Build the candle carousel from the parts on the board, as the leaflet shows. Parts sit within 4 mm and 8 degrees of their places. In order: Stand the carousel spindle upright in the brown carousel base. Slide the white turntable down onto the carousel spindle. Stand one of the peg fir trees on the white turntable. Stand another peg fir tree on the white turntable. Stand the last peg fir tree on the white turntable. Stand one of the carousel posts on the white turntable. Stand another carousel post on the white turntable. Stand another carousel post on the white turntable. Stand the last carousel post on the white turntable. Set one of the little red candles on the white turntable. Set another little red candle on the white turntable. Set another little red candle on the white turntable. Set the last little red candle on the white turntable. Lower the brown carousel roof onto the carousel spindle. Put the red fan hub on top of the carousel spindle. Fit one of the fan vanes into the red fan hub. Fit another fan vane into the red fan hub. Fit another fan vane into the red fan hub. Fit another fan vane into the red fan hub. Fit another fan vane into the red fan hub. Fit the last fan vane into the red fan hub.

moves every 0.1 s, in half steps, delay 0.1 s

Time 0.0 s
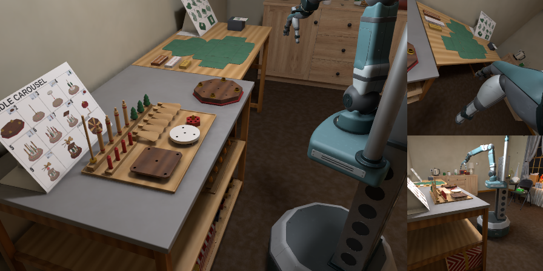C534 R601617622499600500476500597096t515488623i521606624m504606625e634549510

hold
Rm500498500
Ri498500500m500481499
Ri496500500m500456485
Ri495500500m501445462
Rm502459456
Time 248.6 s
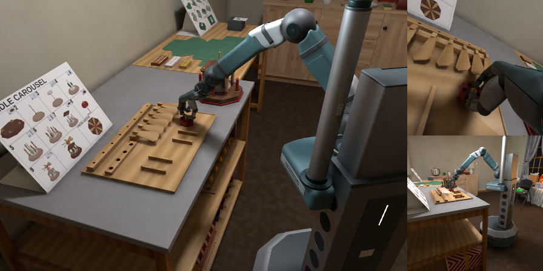C534 R482675539490598486429503570004t518531607i519555608m506543572e570569492

Rt500503497m500500497
Rm500500497
R500498500
R502480504m500500497
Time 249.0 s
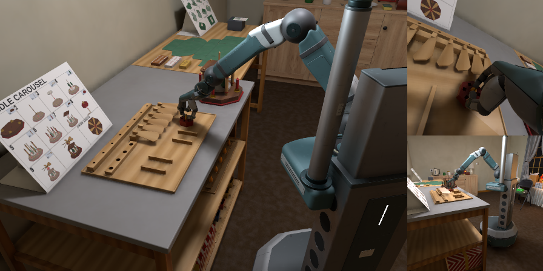C534 R482675539490598486429503570003t518531607i519555608m506544568e570569492

R504458508500502500500
R511438520500504500500t499502498m500500497
R517430531500506500500
R524430543500510500500
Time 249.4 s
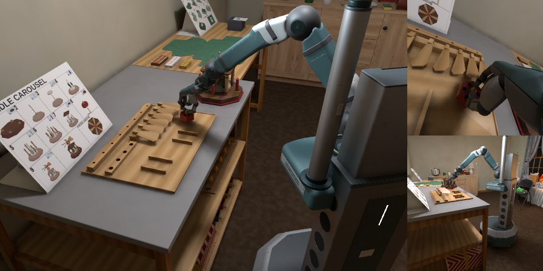C534 R483667541490599486430503571003t518531606i519555608m506544565e573566491

R528432554500510500500i502492495m500501499
R533438562500512500500
R535440566500514500500
R539442571500514500500
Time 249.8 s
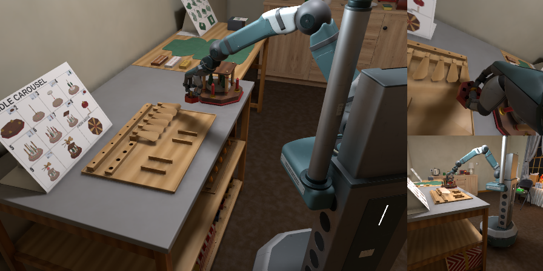C534 R489653552489598487436503577004t518531606i519555608m506544563e580563491

R541444575500514500500
R544446577500514500500
R544448580500514500500
R544448580500514500500
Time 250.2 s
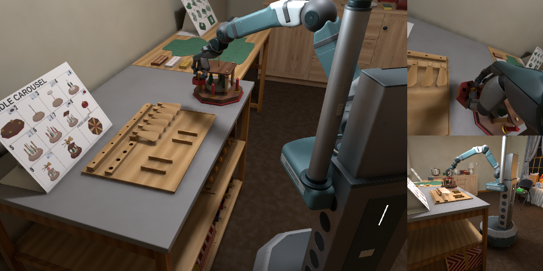C534 R497640567487598488445503583004t518531606i520555608m506544563e584562494

R543448581500514500500
R543448581500514500500
R544448580500514500500
R544452580500514500500
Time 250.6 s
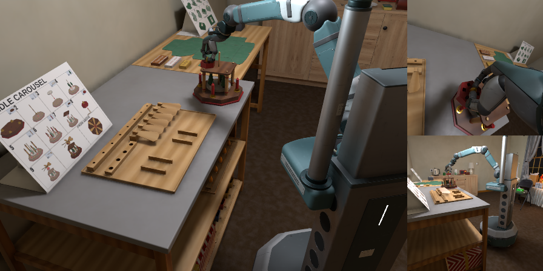C534 R506629585486598490454503589004t518531606i520555608m506544563e586563500

R544456580502514501500
R542470576502512501500
R538482568500510500500
R529502549500508500500
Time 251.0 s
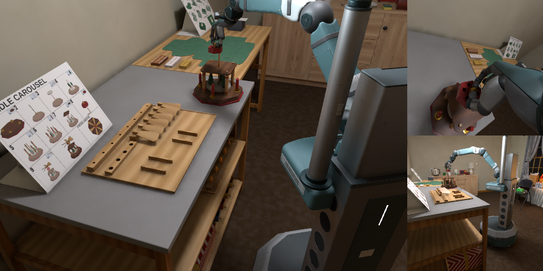C534 R515620601485598491464503593004t518531606i520555608m506544563e587568508

R518520530
R508516513
hold
R503500500502500501500
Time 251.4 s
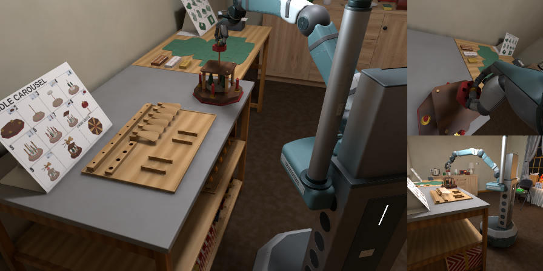C534 R518622609485599492467503594004t518531606i520555608m506544563e587571512

hold
hold
hold
R499502502503496500500
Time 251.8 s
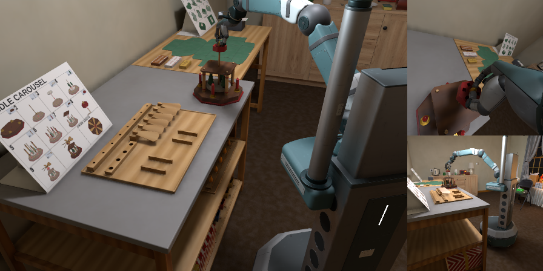C534 R519622609485599493467502594004t518531606i520555608m506544563e587571512

R499506502508494499500
R500508500
R501510498
R500512500500500500500
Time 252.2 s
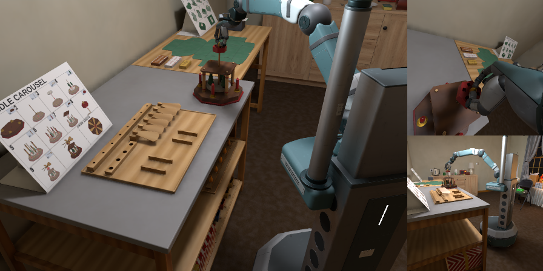C534 R519623609485599495465499593004t518531606i520555608m506544563e587570511

R500514500
R500512500
R500510500
R500510500
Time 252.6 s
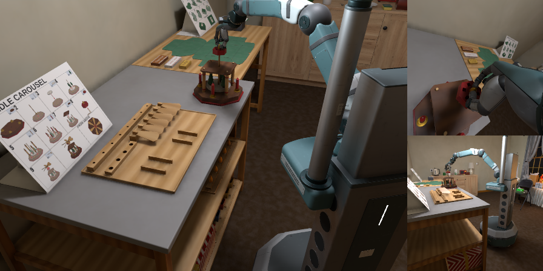C534 R519626609485599496464499593004t518531606i520555608m506544563e587570511

R500512500
hold
R500502500
hold
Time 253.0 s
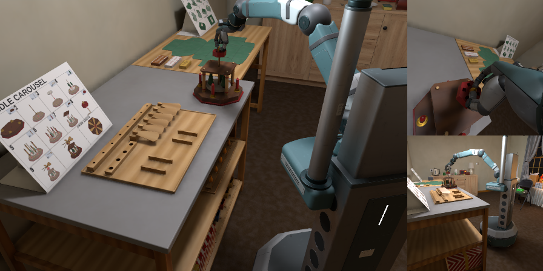C534 R518628609485599496464499593004t518531606i520555608m506544563e587570511

hold
R500500500501494496500i500493496m500501500
R500500500503490492500t499501499i500494497
R500500500503488492500t499500498i500495497
R500498500503488492500t499500499
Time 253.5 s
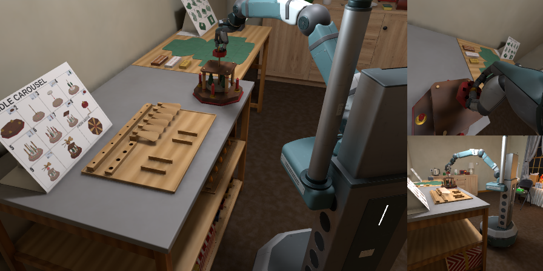C534 R519628609488599496461499592004t517531606i519555608m506545563e587571512

R499498502506488492500t499500499i501496498
R497498500506488492500
R498500499503488492500t500500499m500499501
R500500500504488491500m500499502
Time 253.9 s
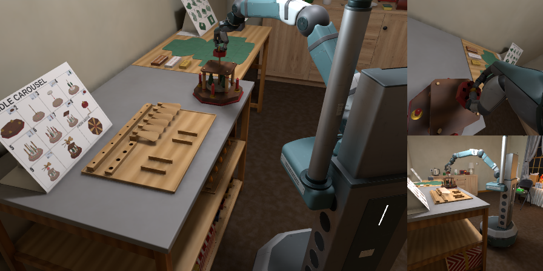C534 R519628609494600498453498588005t517530606i519554608m506545563e586571512

R500500500506488492500
R498500499506488492500
R498500499506488492500m500500501
R500500500506488492500
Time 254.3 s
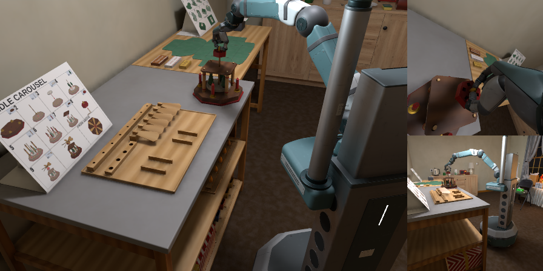C534 R519628609500600502444499583005t517529606i519554608m506544564e586572512

R500498500505488493500
R498498499505488493500
R498500499505488493500
R500500500505490493500
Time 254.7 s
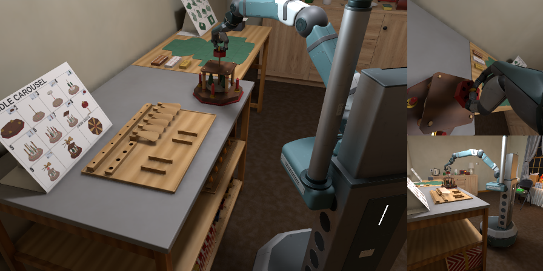C534 R519628610506600506437499577005t517529606i519554608m506544565e585572512

R500500500502494497500
hold
hold
R500498500i500499499
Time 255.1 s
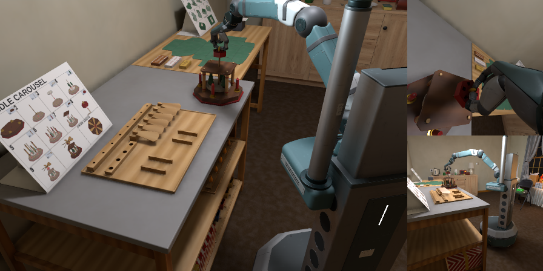C534 R518628610508599508433499574005t517529606i519554608m506544565e585572512

Rt501500500i500499500
R500496500t500498500i500502500
R500494500t499495501i500504500
R501484498t498490501i498517499m500500502
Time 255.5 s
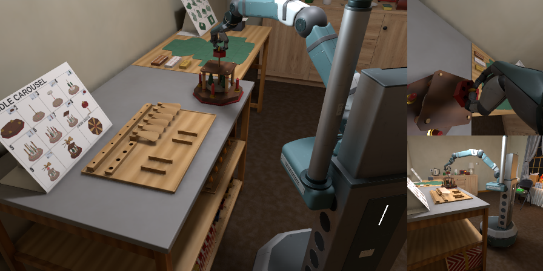C534 R518627610508599508433499574007t517528606i519555608m506544565e585572512

R498474496i498517500m500499505
R485474483500496500500t500497500m500500506
R470486462499494502500t501502500i499504500m500500506
R452504442498492503500
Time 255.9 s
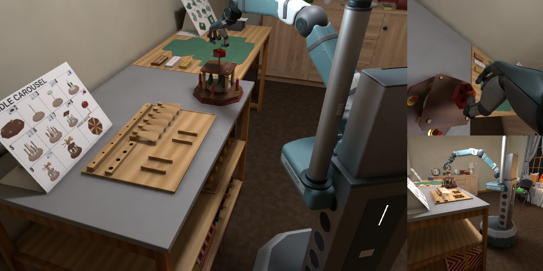C534 R517623608508599508432499573023t516519607i517571608m506544570e585571511

R439520426498490503500m500500503
R432530419498488503500
R431530418498488503500
R432532416498488503500
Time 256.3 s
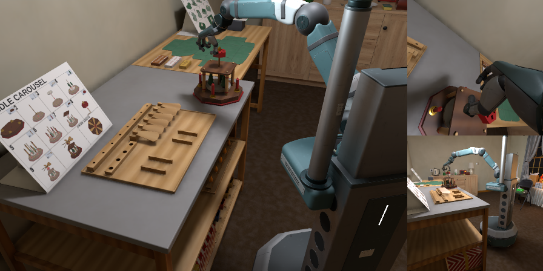C534 R503627591505600508426498568021t517522607i517572608m506544574e583568505

R430532415498488503500
R429530414498488503500
R429532416497488505500
R430532415497488505500
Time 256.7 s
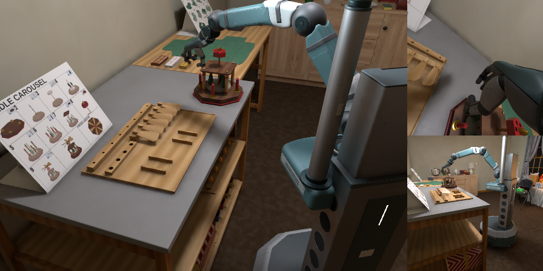C534 R490633575502600507421498561021t517522607i517572608m506544574e579566498

R430532415496488502500
R430532415496488502500
R429530416498488503500
R429530414498488503500
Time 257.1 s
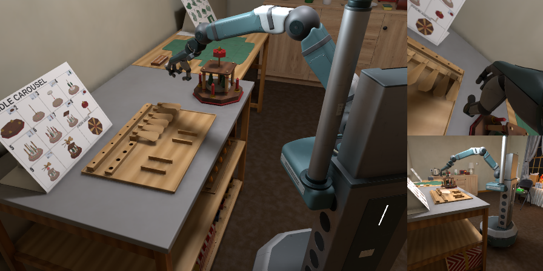C534 R474641555499600504415497553021t517522607i517572608m506544574e573568494

R429530414496488502500
R430532415496488502500
R430532415498488503500
R430532415497488505500
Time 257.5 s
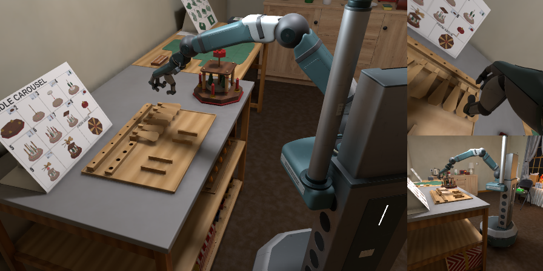C534 R458648537497600501411497545021t517522607i517572608m506544574e565572490

R430532415495490504500
R433534417496490502500
R437536422496490502500
R444542430496492502500
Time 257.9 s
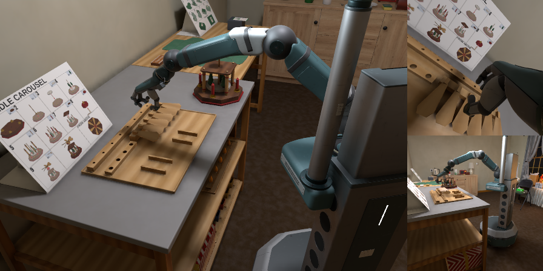C534 R444655519496600498407497537021t517522607i517572608m506544574e556579486

R452550440498494503500
R467550460499496502500
R483544479499498502500
R494524491
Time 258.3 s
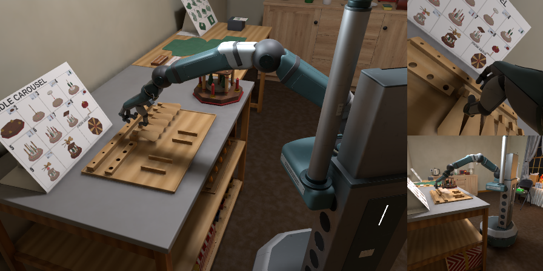C534 R435666509495600496406497533021t517522607i517572608m506544574e548588483

hold
R501500498
hold
R500502500t501504500i501495500
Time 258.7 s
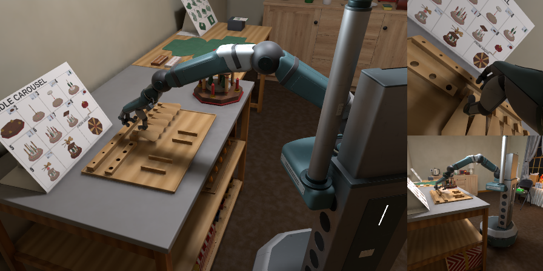C534 R434668508494600496406496533021t517522607i517572608m506544574e547590482

R500510500
R502520501501500498500t500504500i500495500
R503526500i500495500
R500524500t500502500i500495500
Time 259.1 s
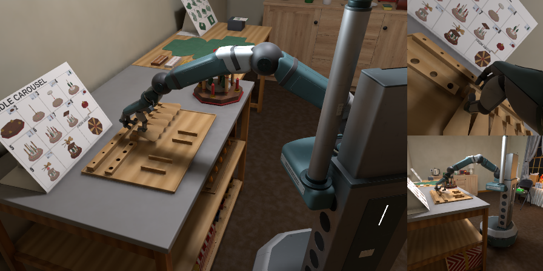C534 R435671508495600496406497533014t517526607i517567608m506544574e547591482

R500514500500500500500t501502500i501495500
Rt501503500i501495500
Rt500504500i500501500
Rt500504500i500501500
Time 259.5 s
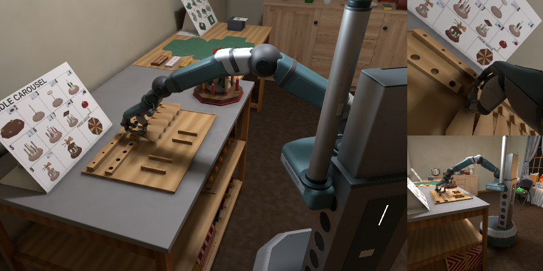C534 R434674508495600496406497533010t518528607i518562608m506544574e546592483

hold
Rt500501499i501494498m500500499
Rt500505497i501490496m500500497
Rt501508495i502487494
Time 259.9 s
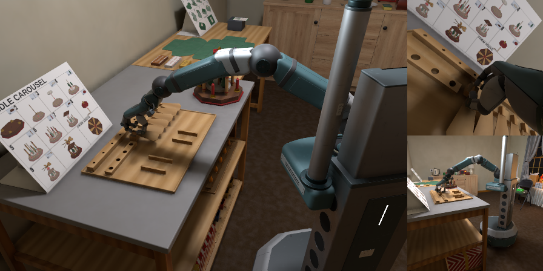C534 R435673508495600496406497533008t518531607i518563608m506544574e546592483

Rm500500497
Rt501510495m500500497
Rm500500497
Rm500500497
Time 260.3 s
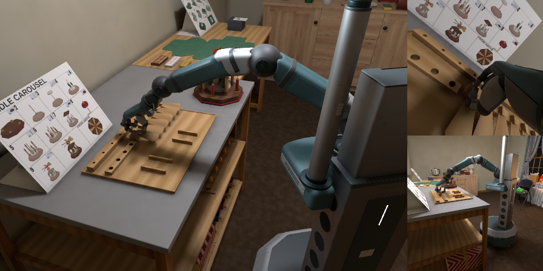C534 R434673508495600496406497533008t518531606i518562608m507544570e546592483

Rm500500497
hold
R503498500m500500497
R503488500
R503474500
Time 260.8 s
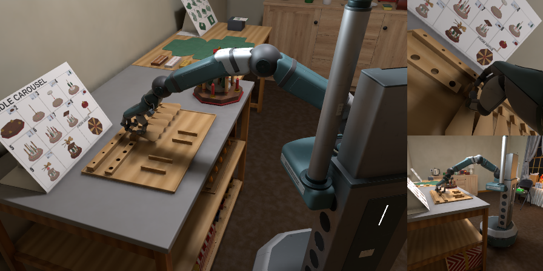C534 R434673508495600496406497533008t518531606i518562608m507544566e546592483

R500466500m500501498
R500466503
R507458507500502500500
R517448517500504500500
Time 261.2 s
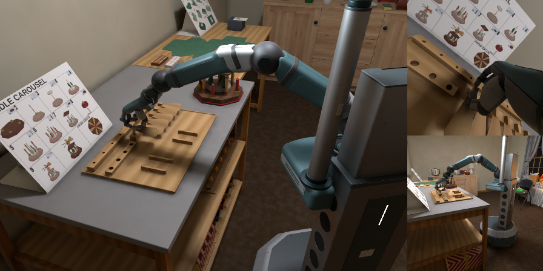C534 R435667508495600496406497533008t518531607i518562608m507545563e547589482

R532446534500506500500
R545448551498510499500
R557454562498512499500
R564460569498514499500
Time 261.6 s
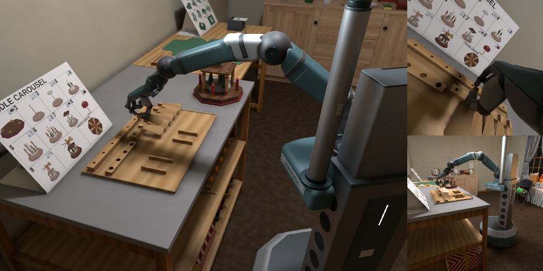C534 R441656515495600496407497538008t518531607i518562608m507545563e553582484

R569464575500514497500
R572466579500516497500
R572466579500516500500
R572466579500518500500
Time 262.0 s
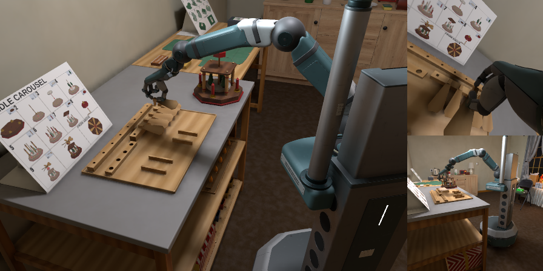C534 R455648530495600496412498548008t518531607i518562608m507545563e563573488

R573466580498518499500
R573466580500518497500
R572466579500518497500
R572466579500518500500
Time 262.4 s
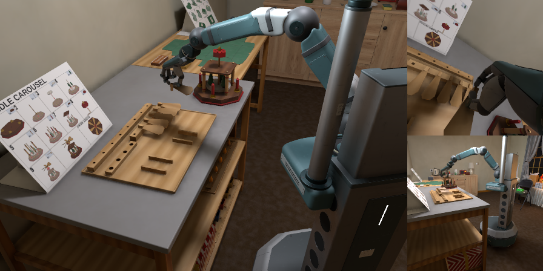C534 R471641547495600496419498559008t518531607i518562608m507545563e572567491

R573466580500518500500
R573466580500518497500
R573466580498518499500
R573466580500518500500
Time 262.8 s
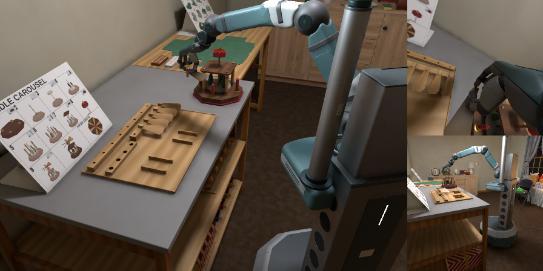C534 R486633564494600496428499570008t518531607i518562608m507545563e580564494

R574466579500518500500
R574468579498518499500
R573466580498518499500
R573466580500518500500
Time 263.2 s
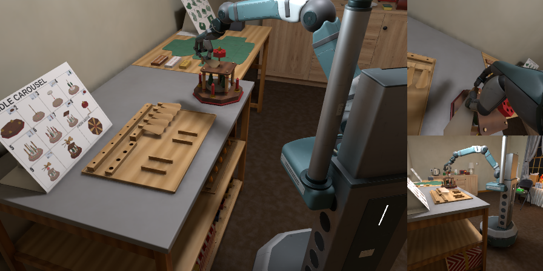C534 R501626581494600496439500579008t518531607i518562608m507545563e585563498

R573470577500518500500
R567478571500516500500
R552492555500512500500
R535506537500508500500
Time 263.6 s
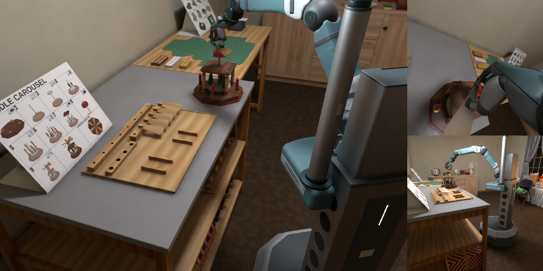C534 R516620597494600496450500587008t518531607i518562608m507545563e589564504

R519508518
R509502508
hold
R500500500500500500500
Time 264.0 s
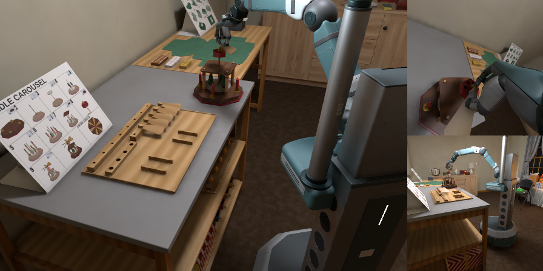C534 R521621602494600497453500588008t518531607i518562608m507545563e589565506

hold
hold
R501502498501498498500
R500504500501496498500
R498504499501496498500
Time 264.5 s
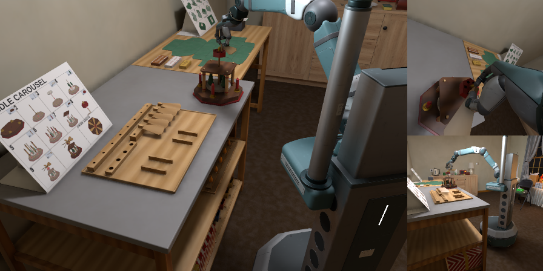C534 R521621602494600497452500588008t518531607i518562608m507545563e589565506

R498504499501496498500
R500506500
R500510500
hold
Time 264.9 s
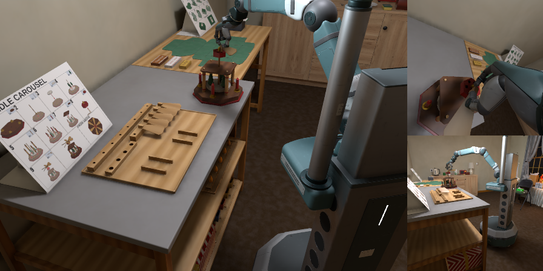C534 R520622602495600498451500587008t518531607i518562608m507545563e589566506

hold
hold
R500506500
R502510501500498497500
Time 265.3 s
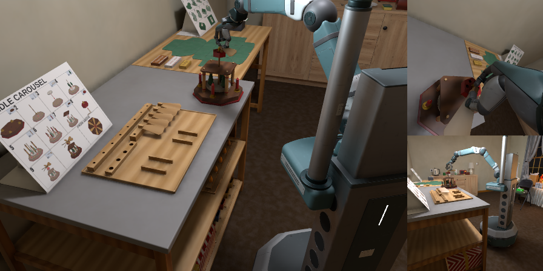C534 R520623602495600498451500587008t518531607i518562608m507545563e589566506

R502508501
R500502500500500500500
hold
hold
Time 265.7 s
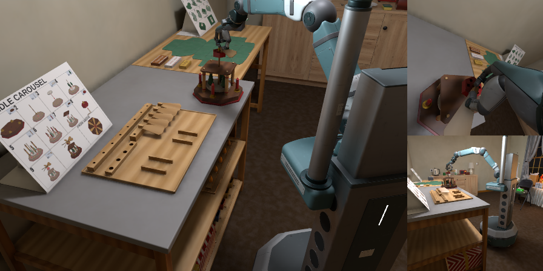C534 R521624602496600497450501587008t518531607i518562608m507545563e589566506

Rt499508496i502490495
R500498500t500503499i501497499
Rt500499500i500501500
R500496500t500496500i499503500
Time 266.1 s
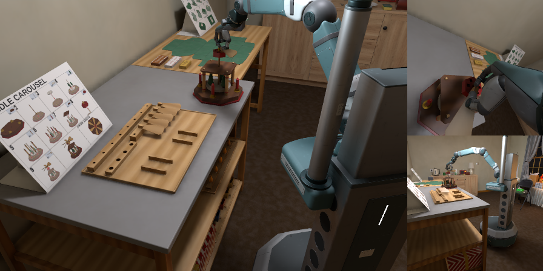C534 R520624602496600497450500587008t518531607i518562608m507545563e589566506

R501488498t500494500i499506500
R504482498t499494501i499507500m500499505
R510486490t499497500m500500506
R516496484i500502499m500500506
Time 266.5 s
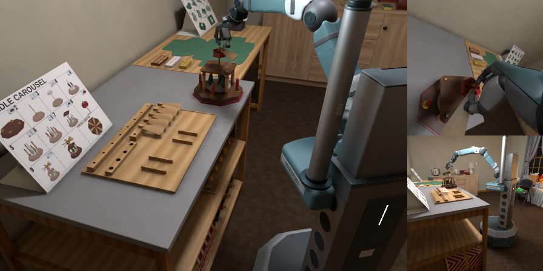C534 R521622601496600497450500587017t517524607i517569608m507544566e589566506

R518506481m500500506
R517516483
R510524490m500499504
R504522498
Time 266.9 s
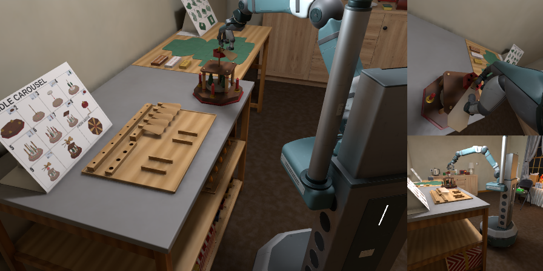C534 R524624597496600498450500587018t517524607i517570607m507544573e592562502

R500502500
R500482500
R500482500
hold
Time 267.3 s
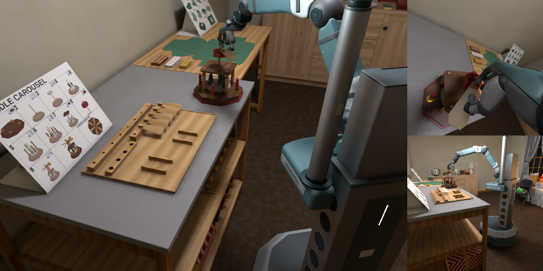C534 R525623597496600498450500587017t517524607i517570607m507543574e592562502

hold
hold
R501500491507500505500
R501502481514498508500
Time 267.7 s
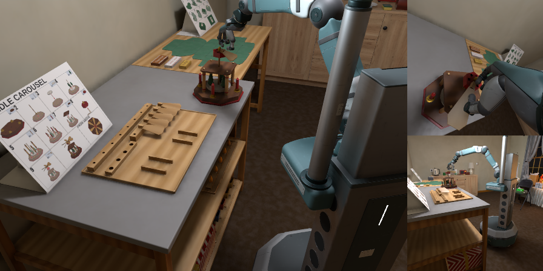C534 R524623597496600498450500587017t517524607i517570607m507543574e592562502

R501502471519494511500
R501506467524494512500
R501508467524494512500
R501506467522494513500
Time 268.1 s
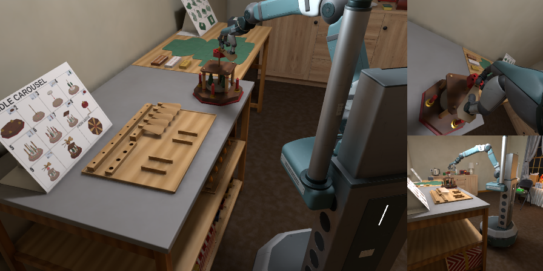C534 R524624592488598513448482583017t517524607i517570607m507543574e597557493

R500506466524494514500
R501508464525494513500
R501512467524494512500
R502522472519496511500
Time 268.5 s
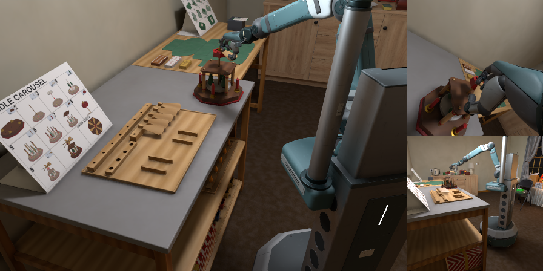C534 R524625586478594528447465577017t517524607i517570607m507543574e602553485

R501538481513498509500
R504550491507500505500
R518542503502502501500
R537524514500506500500
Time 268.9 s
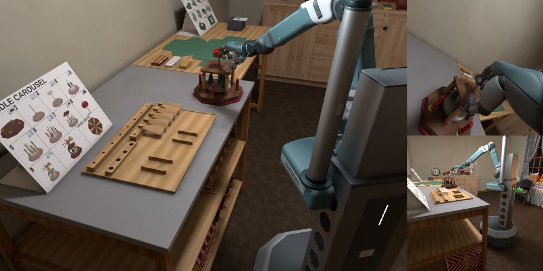C534 R525634582472588537448453572017t517524607i517570607m507543574e602553484

R552508524500510500500
R556500534500512500500
R556500546500514500500
R551500553500514500500
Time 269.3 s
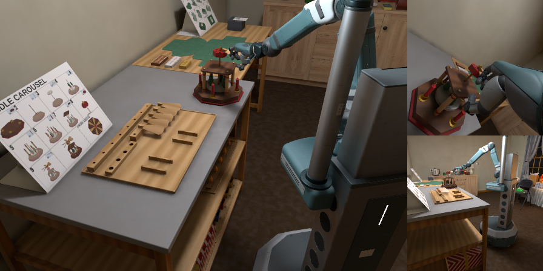C534 R536636588475588540454453575017t517524607i517570607m507543574e603553485

R538500551500510500500
R525498542501508498500
R514498525
hold
